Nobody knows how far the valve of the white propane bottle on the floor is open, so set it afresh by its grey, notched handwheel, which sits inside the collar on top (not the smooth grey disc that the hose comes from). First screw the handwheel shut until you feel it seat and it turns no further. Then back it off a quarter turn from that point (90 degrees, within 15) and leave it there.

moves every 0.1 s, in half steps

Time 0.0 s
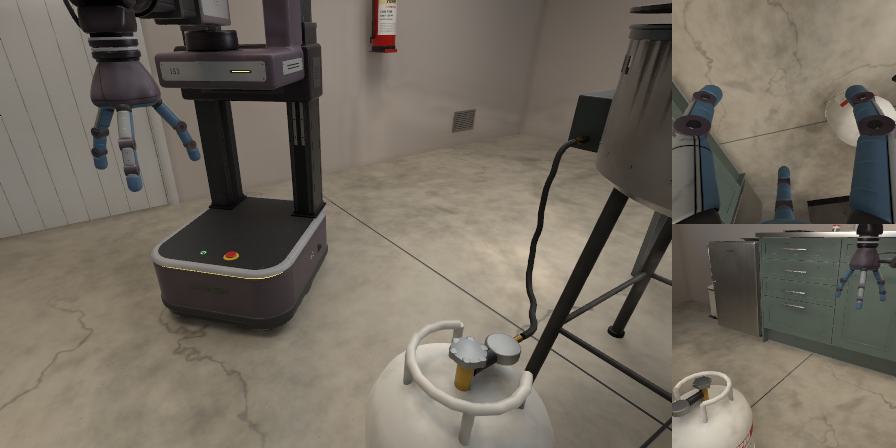C526 R420542391500600500597500475142t500418647i571541647m429541647e418480416

hold
R511500497500496500500t500506500i495497500m505497500
R527500493500488500500t500512500i490494500m510494500
R552500485500476500500t500511500i490494500m510494500
R576500480500464500500t500509499i491495499m509495499
R592500476500456500500t500506500i491495500m509495500
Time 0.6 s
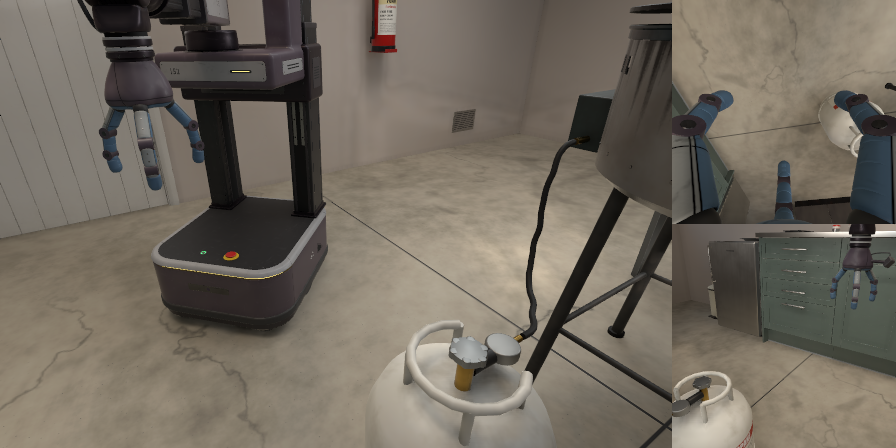C526 R427542389500600500599500486121t500431647i559534647m441534647e424480414

R599500473500454500500t500505500i490495500m510495500
R599500473500454500500t500506500i490494500m510494500
R599500473500454500500t500507500i490494500m510494500
R601500474501454498500t500508500i492495500m508495500
R601500474501454498500t500508500i496498500m504498500
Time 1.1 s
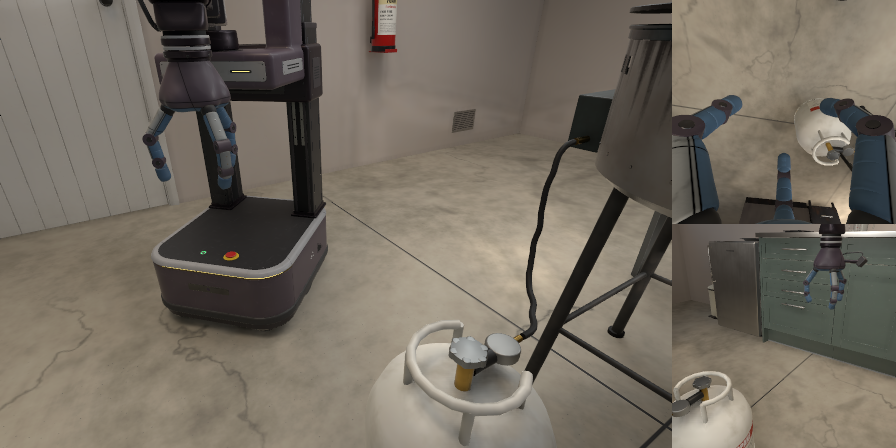C526 R449542383499600500598501521093t500441647i545526647m455526647e443480408

R599500473501454498500t500508500i497498500m503498500
R599500473500454500500t500497500
R599500473500454500500t500506500i485491498m515491498
R601500474500454500500t500500499i499500500m501500500
R599500473501454498500t500505500
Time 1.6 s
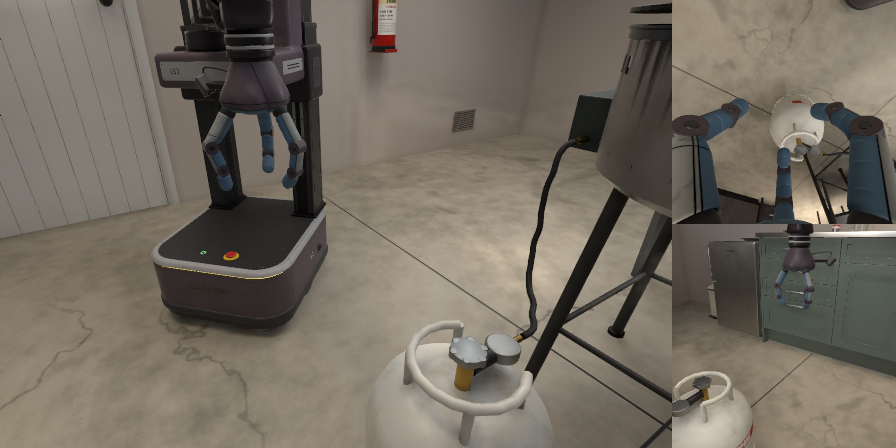C526 R471542377499600500585500553073t500448647i536521646m464521646e462480401

R599500473499454498500t500505500i499500500m501500500
R599500473499454498500t500503500i504502500m496502500
R599500473500454500500i503501500m497501500
R599500473500454500500
R601500474500452500500
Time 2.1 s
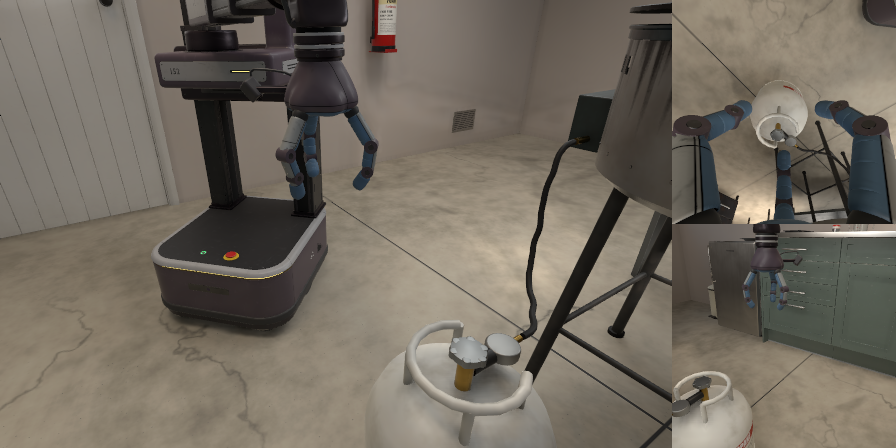C526 R492542371500600500561500579081t500451646i542524647m458524647e482480394

R599500473500452500500
R601500474500454500500
R599500473500454500500
R599500473501454498500
R599500473501454498500
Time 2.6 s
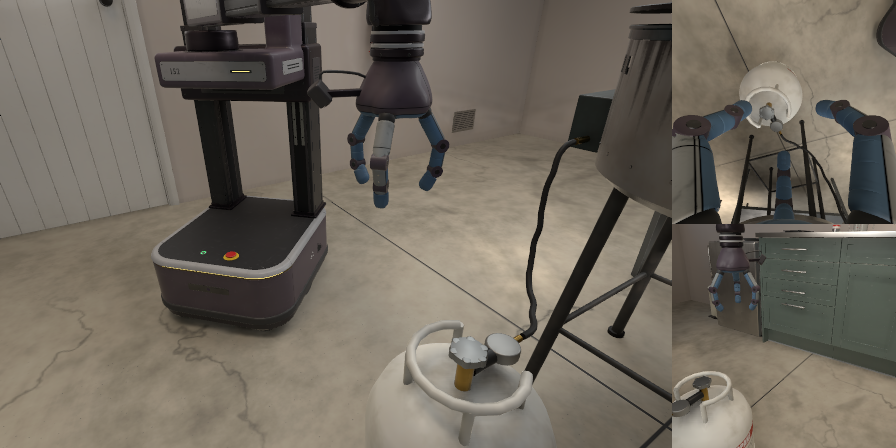C526 R514542365499600500529500596082t500451646i542524647m458524647e502480387

R599500473501454498500
R594500474500456500500
R589500477498458499500
R574500481498466499500
R558500485500474500500
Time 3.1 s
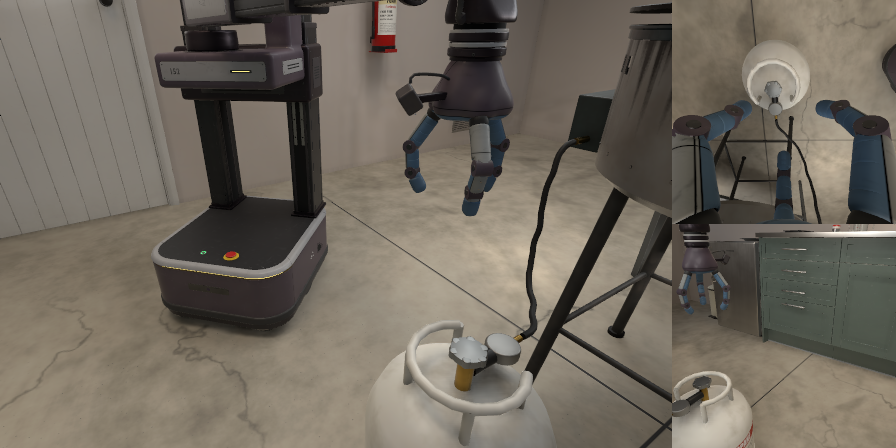C526 R534542360500600500497500600082t500451646i542524647m458524647e520480381

R536500489500482500500
R518500495
hold
hold
hold
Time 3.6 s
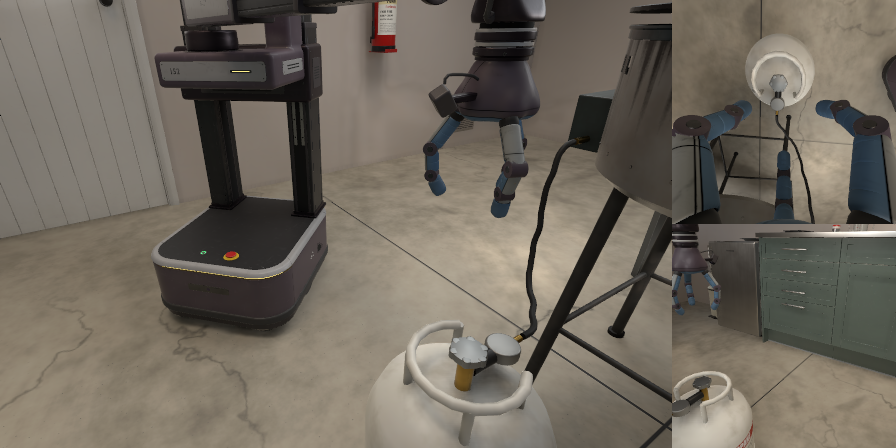C526 R539542359500600500489500599082t500451646i542524647m458524647e525480379

hold
R500506500e498506499
R500516500e498516499
R500530500e498530499
R500542500e498542499
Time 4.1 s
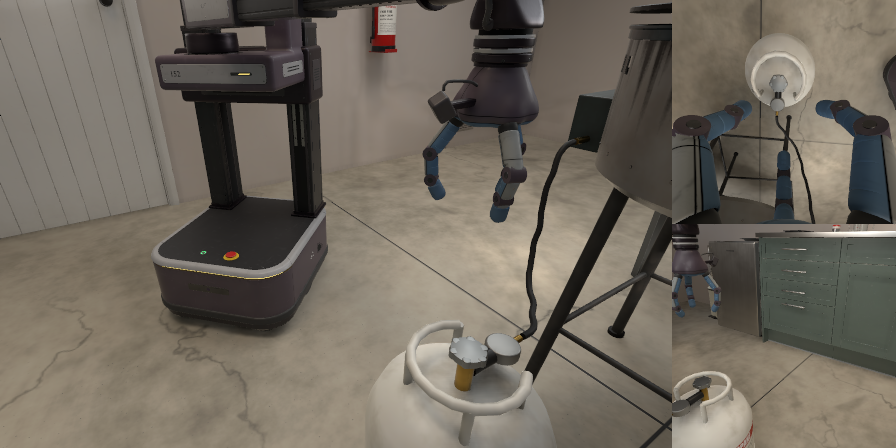C526 R539544359500600500489500599082t500451646i542524647m458524647e525483379

R500554500e498550499
R500564500e498554499
R500568500e498556499
R500570500e498556499
R500568500e498556499
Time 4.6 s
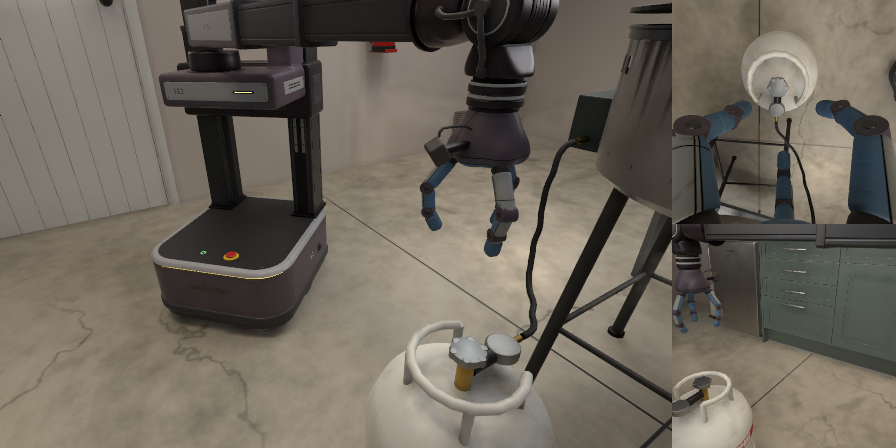C526 R539556359500600500489500599082t500451646i542524647m458524647e525494379

R500570500e498556499
R500568500e498556499
R500568500e498556499
R500568500e498556499
R500570500e498556499
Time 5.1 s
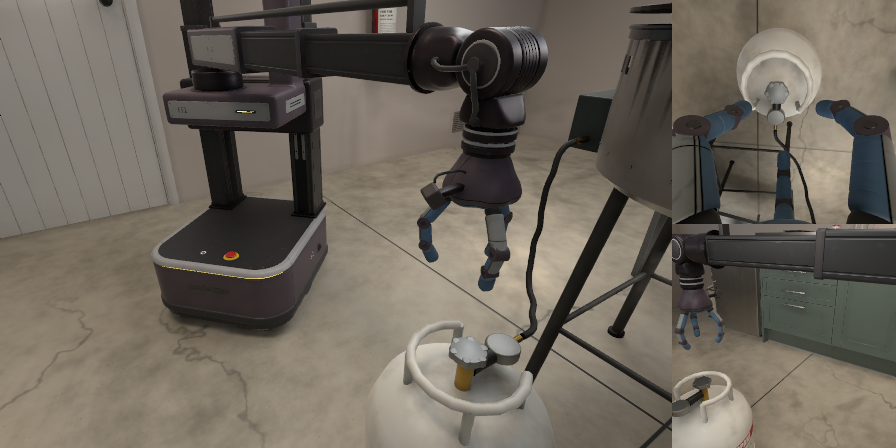C526 R539568359500600500489500599082t500451646i542524647m458524647e525507379

R500568500e498556499
R500568500e498556499
R500568500e498556499
R500568500e498556499
R500568500e498556499
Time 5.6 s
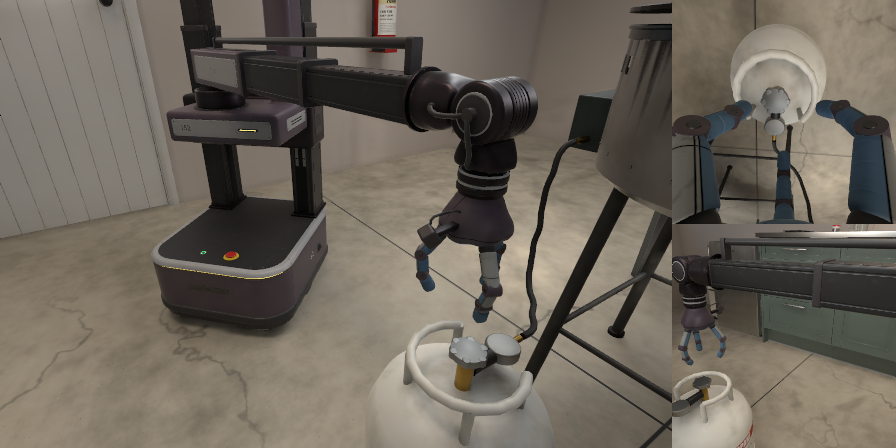C526 R539581359500600500489500599082t500451646i542524647m458524647e525519379

R500568500e498556499
R500564500e498556499
R500558500e498556499
R500546500e498546499
R500530500e498530499
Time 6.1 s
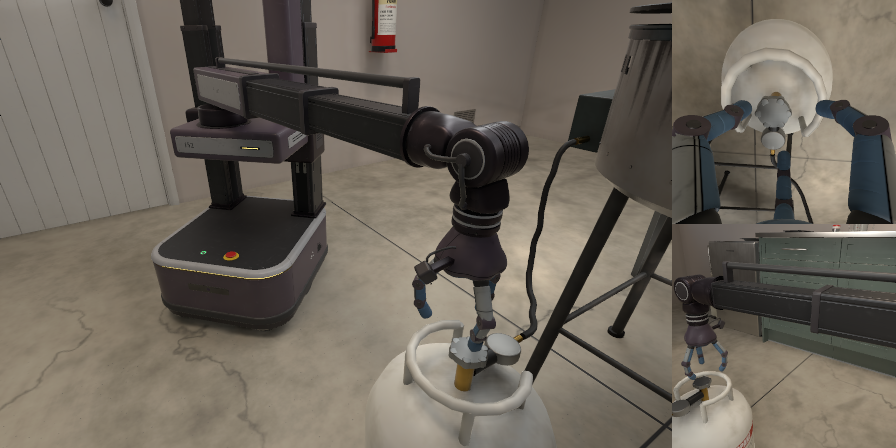C526 R539593359500600500489500599082t500451646i542524647m458524647e525532379

hold
hold
hold
R513498491
R526500482
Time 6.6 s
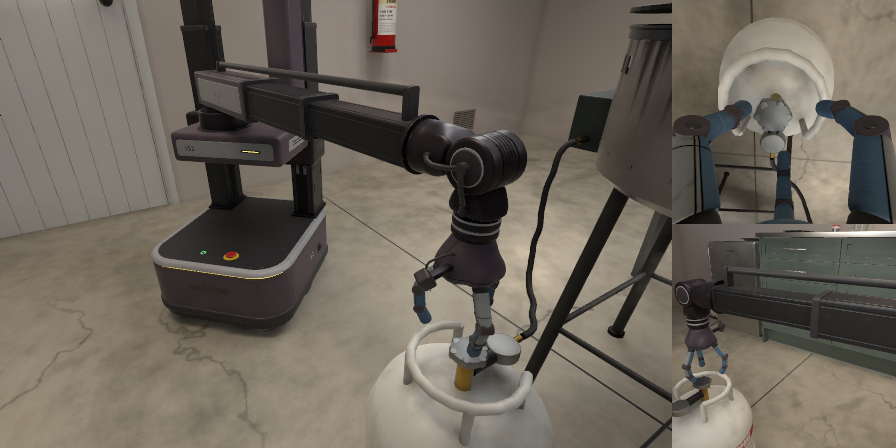C526 R539595358500600500489500599082t500451646i542524647m458524647e525533379

R526500482
hold
hold
hold
R500500500
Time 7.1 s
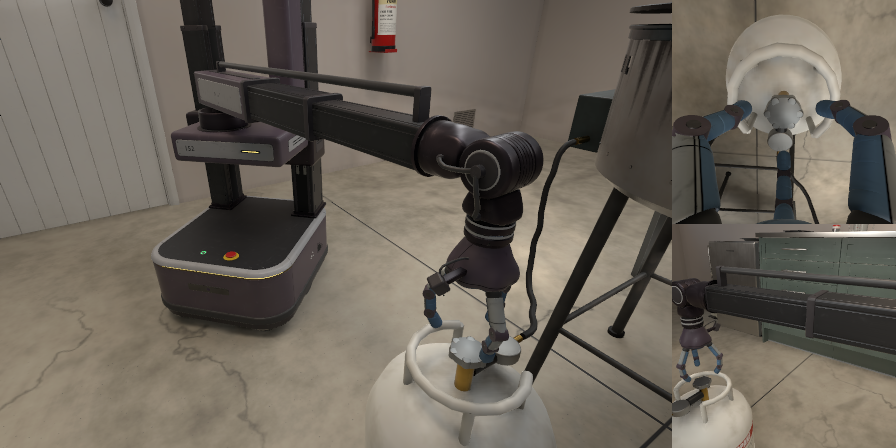C526 R543595356500600500489500599082t500451646i542524647m458524647e528533377

R500510500e499510498
R500526500e499526498
R500544500e499542498
R500554500e501552498
R500550500e501550498
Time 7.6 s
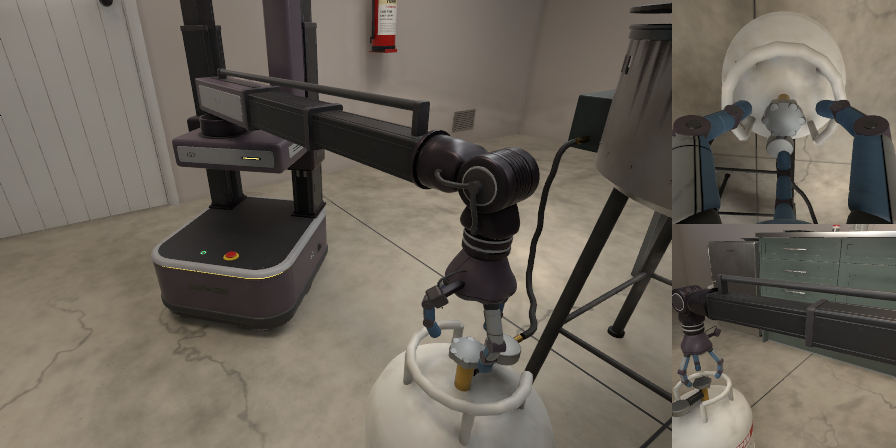C526 R543601356500600500489500599082t500451646i542524647m458524647e528539377

R500534500e501534498
hold
hold
hold
Rt500503500i497499500m503499500
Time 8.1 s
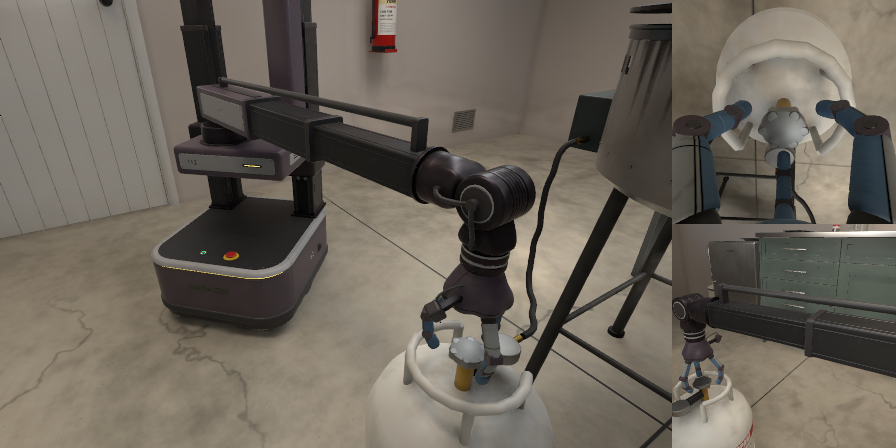C526 R543605356500600500489500599082t500451646i542524647m458524647e528543377

Rt500509500i492496500m508496500
Rt500512500i490494500m510494500
Rt500512500i490494500m510494500
Rt500512500i489494500m511494500
Rt500512500i489494500m511494500
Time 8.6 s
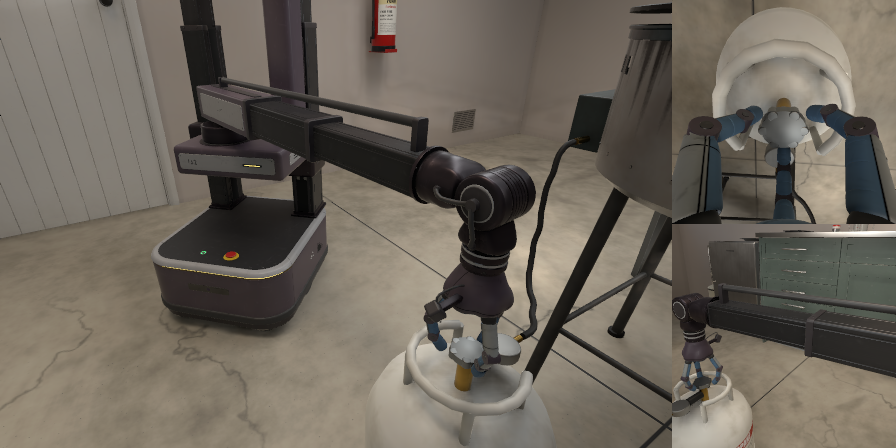C526 R543605356500600500489500599055t500466647i531518647m468518647e528543377

Rt500502499i496498498m505497498
Rt500515494i481489491m521487490
Rt500527487i467481480m535479479
Rt500532484i462478475m540476474
R500498500500506500500i463479476
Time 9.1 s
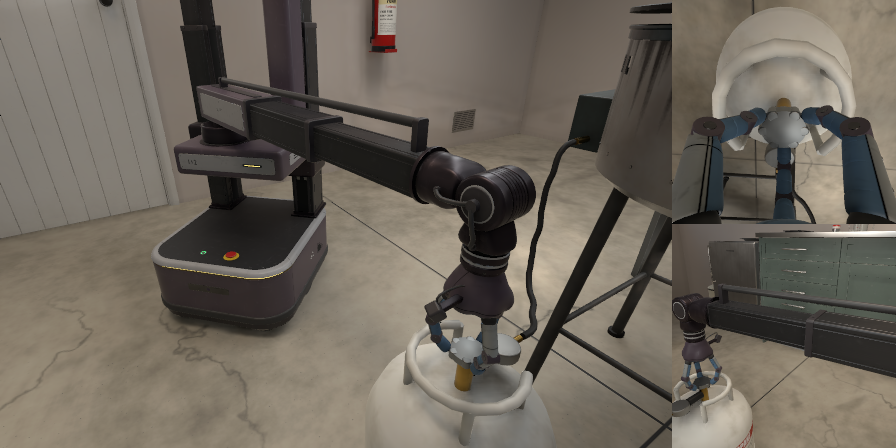C526 R543605356500600500489500599049t500468646i527515646m470517646e528544377

R500498500500522500500
R500498500500544500500
R498498499500562500500t500530485i462481476
R498498499500572500500m536474475
R498498499500576500500i459484475m535473475
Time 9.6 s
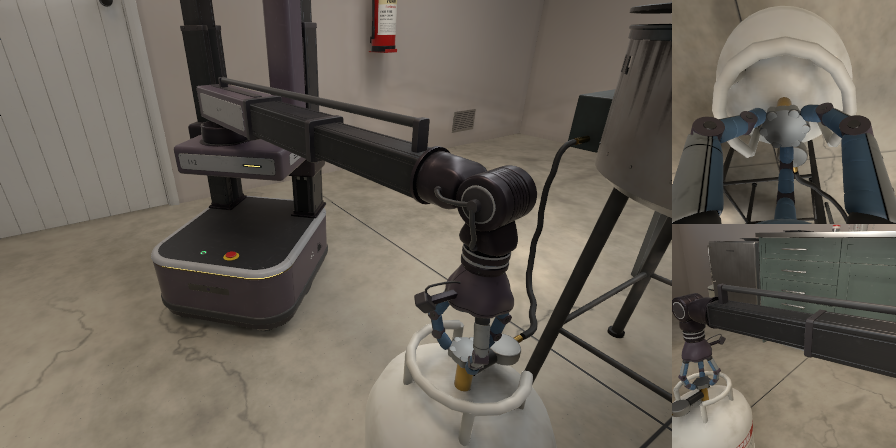C526 R543605356500600500520500598048t500469646i530513646m473519646e528543377

R498498499500578500500
R498498499500572500500
R498498499500562500500i459484475m535472475
R498498499500540500500
Rm534471475
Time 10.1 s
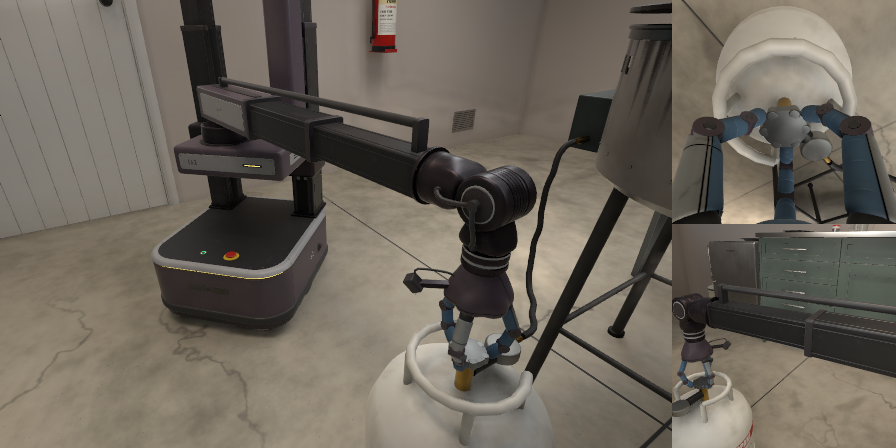C526 R543605356500600500563500578048t500469645i529514646m473519646e528543376

hold
hold
Ri459485475m534471474
R498498499498508499500
R498498499498530499500
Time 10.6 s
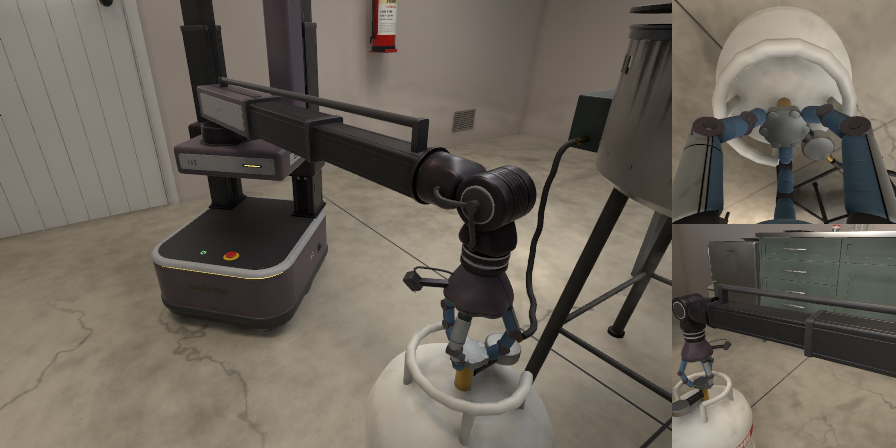C526 R543605356500600500565500576048t500469645i529515646m472519646e528543377

R498498499500556500500
R499498498500578500500
R499498498500590500500
R499498498500596500500i458485475m534470474
R499498498500598500500
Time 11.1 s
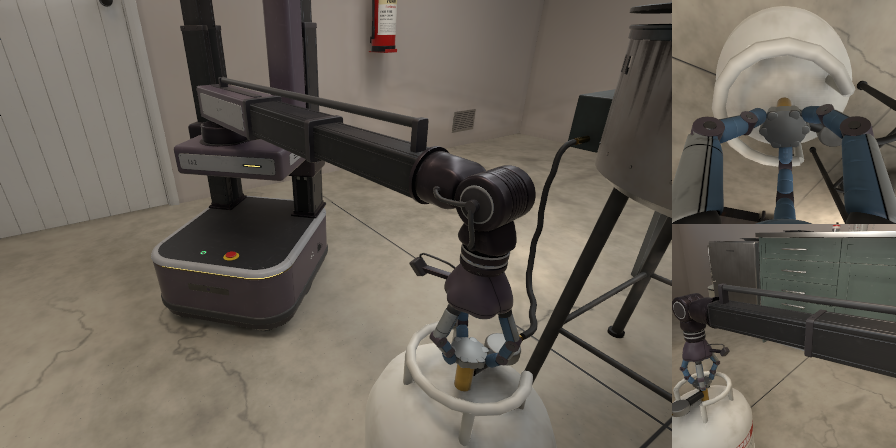C526 R543605356500600500594500534048t500469645i529515646m472518646e528543377

R499498498500590500500
R499498498498576501500
R499498498498550501500
hold
R499498496500510500500
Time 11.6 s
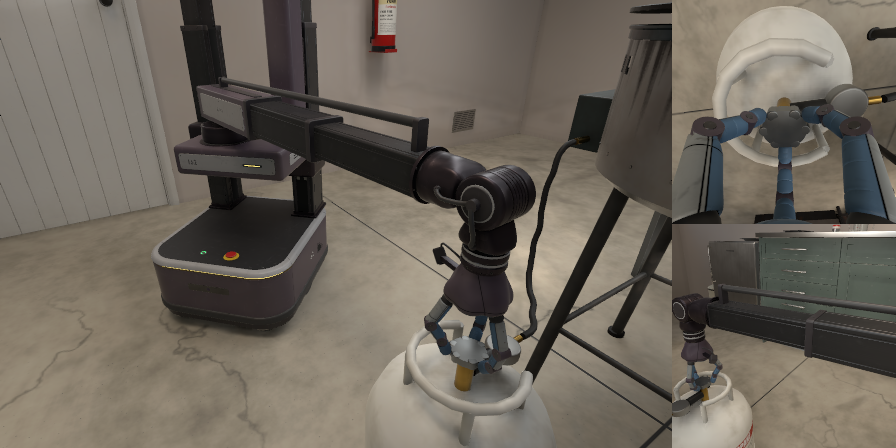C526 R543605357500600500599500486048t500469645i528515646m472518646e528543377

Ri458486475m534469474
hold
R499498496500508500500
R497498495500530500500
R497498495498556499500
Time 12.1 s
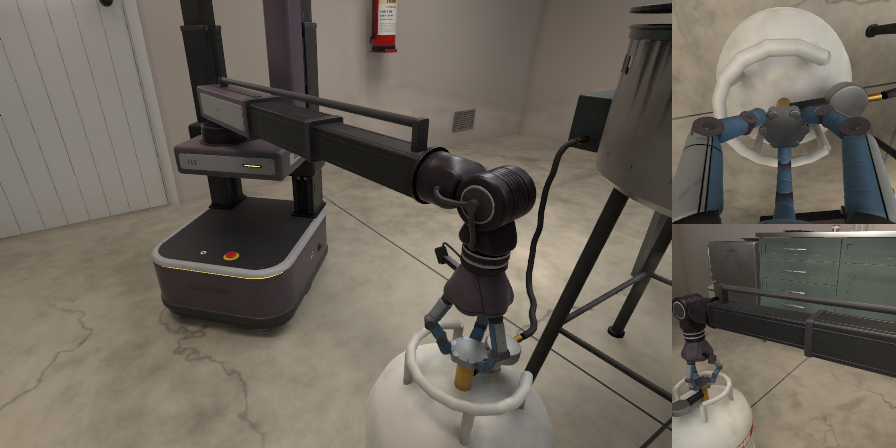C526 R543605357500600501598500481048t500469646i528515646m471517646e528543377

R497498495498578499500
R497498495498592501500
R497498495499598502500
R497498495500600500500
R497498495500592500500
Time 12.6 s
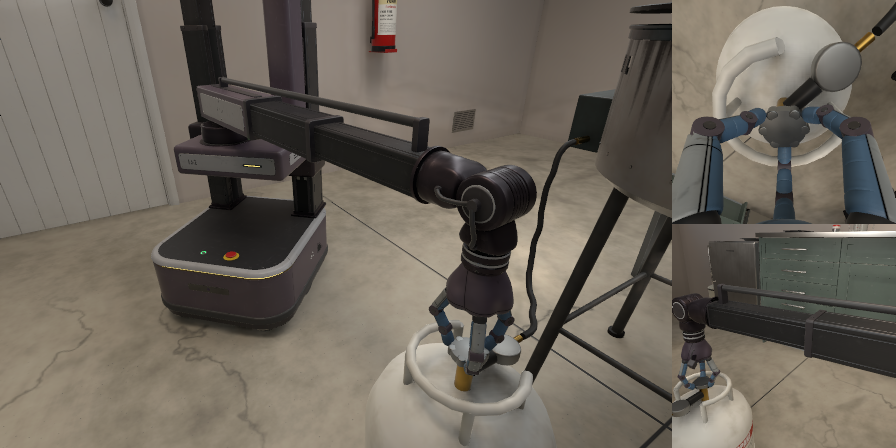C526 R543605357500600500568500426048t500469646i528515646m471517646e529543377

R497498497500578500500i458487475
R497498497499552502500
hold
R495498496
hold
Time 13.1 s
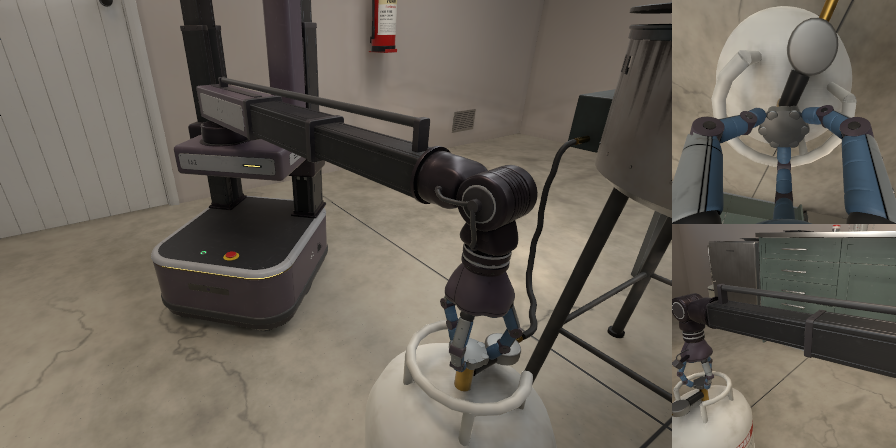C526 R543605357500600500538500407048t500468646i528515646m471517646e529543377

hold
R495498496500528500500
R495498496500554500500
R495498496500580500500
R495498496500590500500
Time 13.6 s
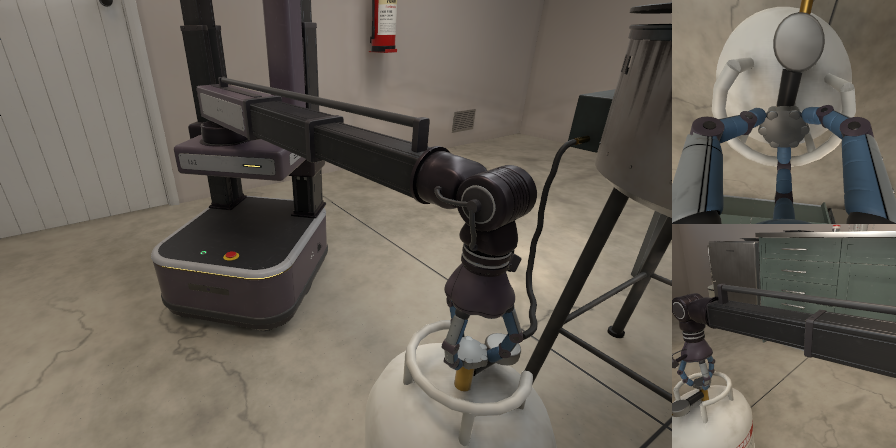C526 R543605357500600500514500401048t500468646i528515646m471517646e529543377

R495498496499598502500
R495498496499598502500
R494498498499592502500
R494498498500580500500
R494498498500554500500
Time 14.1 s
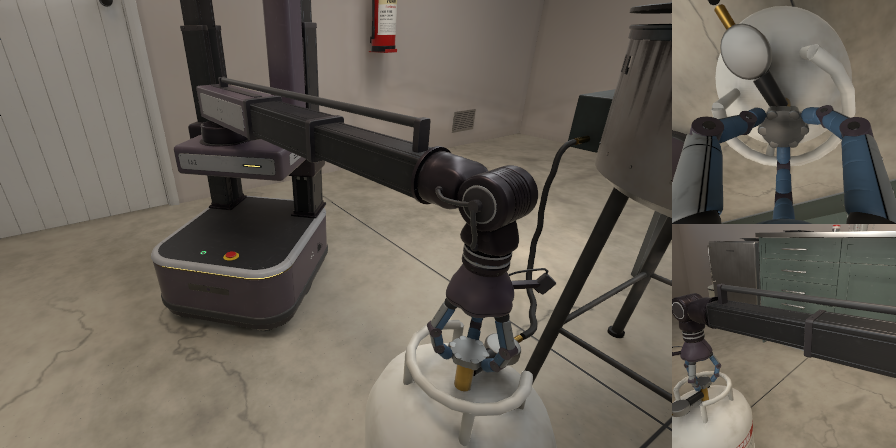C526 R543605356500600500450500414048t500468646i527515646m471516646e529543377

hold
R496498499i460486476m531469475
hold
hold
R496498499500484500500
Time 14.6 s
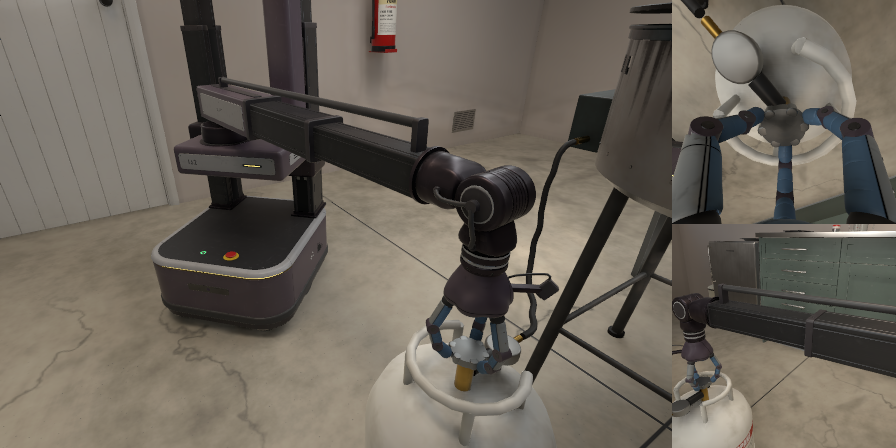C526 R543605356500600500442500419048t500467646i527517646m474517646e528543377

R496498499500464500500
R496498499500452500500i461484477m530468475
R496498501499454502500
R493498502499466502500i468479479m536473474
R493498502499476502500i471476480m539476474
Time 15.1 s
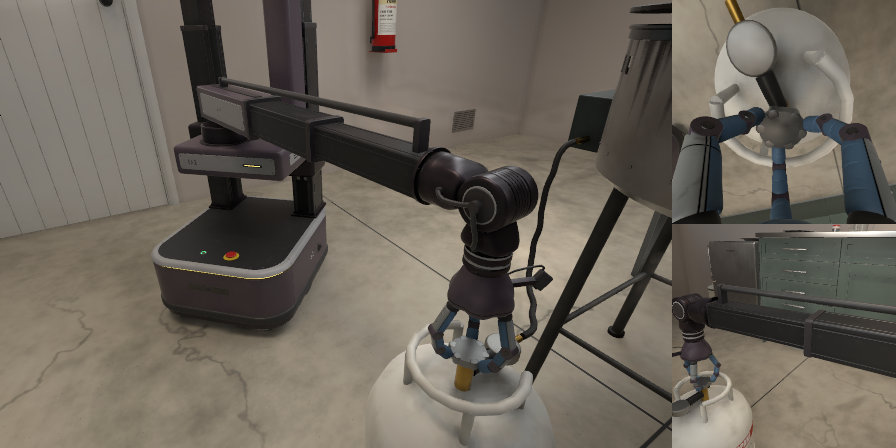C526 R544605356501600500467500406049t500467646i519522645m467510646e529543376

R491498502499484502500i474474480m540478474
R491498502499486502500i475472480m541480474
R493498502500486500500i474471479m540481475
R496498501500486500500i475469479m539483476
R496498501500486500500i475467479m539484476
